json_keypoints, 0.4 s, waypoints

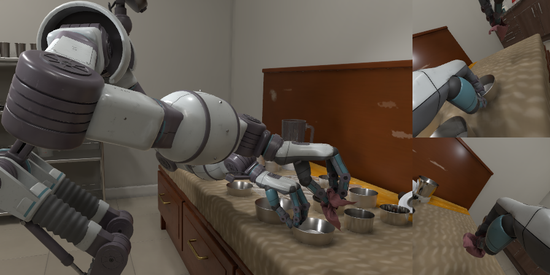R 689 -472 756, 47 -18 -86, 81 -30 51, 0, tips 19 39 152, 29 57 153, 6 58 153. L 688 -249 599, 31 -27 -91, -69 60 -41, 1, tips 22 -46 153, 30 -66 154, 6 -68 154. Base. Camera 278 -1213 1012, 14 98 -16, 99 -14 1
{"right": {"points": [632.7, -450.5, 859.2, 681.2, -469.3, 750.7, 697.4, -475.4, 760.8], "thumb": [18.9, 39.4, 152.2], "index": [29.4, 57.3, 153.1], "middle": [6.1, 58.3, 153.1]}, "left": {"points": [650.8, -216.9, 709.0, 680.4, -242.5, 595.1, 694.8, -254.9, 603.6], "thumb": [21.5, -45.6, 152.7], "index": [29.7, -66.0, 154.0], "middle": [6.1, -67.6, 154.0]}, "base": [0.0, 0.0, 0.000]}

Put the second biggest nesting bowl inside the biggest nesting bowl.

{"right": {"points": [632.6, -450.5, 859.3, 681.2, -469.3, 750.8, 697.4, -475.4, 760.9], "thumb": [24.5, 64.6, 143.5], "index": [28.5, 42.3, 146.2], "middle": [6.8, 51.6, 149.4]}, "left": {"points": [644.9, -199.9, 760.0, 674.9, -225.9, 646.2, 688.7, -237.8, 654.4], "thumb": [23.6, -62.7, 146.5], "index": [29.3, -56.3, 149.5], "middle": [6.2, -62.2, 151.5]}, "base": [0.0, 0.1, 0.000]}
